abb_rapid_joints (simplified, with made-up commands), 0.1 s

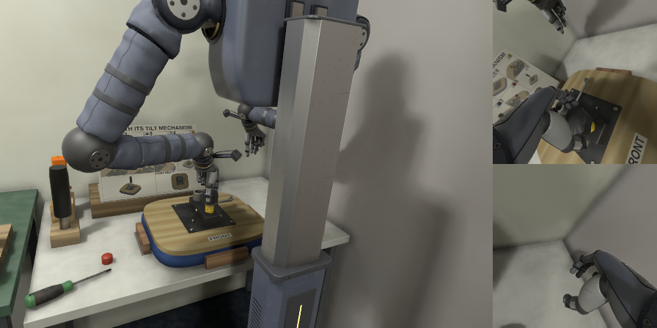R joints 20 19 -34 91 -10 -94 83, 531 -244 221, 0 0 -100, 57 -82 0, 41, tips 15 19 124, 24 75 125, 6 75 125, -10 40 66, -22 39 59. L joints -1 34 -63 118 -9 -56 41, 278 44 167, -1 0 -100, -84 55 1, 62, tips 15 -8 125, 24 -85 126, 6 -85 125, -10 -40 66, -22 -39 60. Torso joints 925. Base. Camera -580 407 589, 82 -47 -31, -47 -88 8
T_ROB_R: MoveAbsJ [19.9,19.5,-33.7,91.0,-10.1,-94.3,83.5], v10, fine, tool0;
T_ROB_R: g_MoveTo 40.6;
T_ROB_R: Set_thumb [14.8,19.0,124.3];
T_ROB_R: Set_index [24.0,74.7,125.3];
T_ROB_R: Set_middle [6.2,74.5,125.1];
T_ROB_R: Set_ring [-9.5,40.3,66.0];
T_ROB_R: Set_little [-21.7,39.0,59.2];
T_ROB_L: MoveAbsJ [-0.8,34.0,-63.5,117.6,-9.1,-56.3,41.2], v10, fine, tool0;
T_ROB_L: g_MoveTo 61.7;
T_ROB_L: Set_thumb [14.9,-8.2,124.6];
T_ROB_L: Set_index [23.9,-84.8,125.5];
T_ROB_L: Set_middle [6.3,-85.0,125.3];
T_ROB_L: Set_ring [-10.1,-39.9,66.0];
T_ROB_L: Set_little [-21.7,-38.8,59.6];
Set_torso [925.5];
Set_base [0.0,0.0,0.0];

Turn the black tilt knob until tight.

T_ROB_R: MoveAbsJ [19.9,19.4,-33.7,90.8,-10.1,-94.1,83.5], v10, fine, tool0;
T_ROB_R: g_MoveTo 40.2;
T_ROB_R: Set_thumb [14.9,19.7,124.4];
T_ROB_R: Set_middle [6.2,74.6,125.0];
T_ROB_R: Set_ring [-9.6,40.6,65.3];
T_ROB_R: Set_little [-21.6,39.0,59.3];
T_ROB_L: MoveAbsJ [-11.3,22.8,-56.8,115.7,-28.3,-69.4,58.4], v500, fine, tool0;
T_ROB_L: g_MoveTo 61.3;
T_ROB_L: Set_thumb [15.0,-8.0,124.6];
T_ROB_L: Set_index [23.6,-85.3,125.5];
T_ROB_L: Set_middle [6.0,-85.4,125.3];
T_ROB_L: Set_ring [-10.2,-39.9,65.9];
T_ROB_L: Set_little [-21.4,-38.8,59.6];
Set_base [-0.1,0.0,0.0];
